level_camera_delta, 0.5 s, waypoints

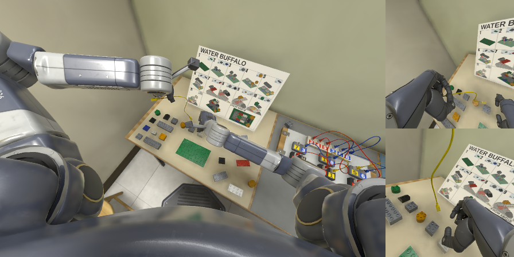R 31 594 363, -28 94 18, 15 -14 98, 12, tips 17 28 106, 17 66 108, 6 43 74, -10 40 66, -22 39 59. L -86 398 363, 15 99 8, 46 0 -89, 0, tips 18 -40 107, 20 -51 108, 7 -45 63, -10 -43 56, -22 -42 50. Base. Camera 671, 0 87 49, 100 0 0

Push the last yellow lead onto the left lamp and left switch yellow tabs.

R491495511480462499501t500500500i500500500m500500500r500500500l500500499 L500500517501526499501t501494497i501506496m500500500r500500500l500500500 B500500500
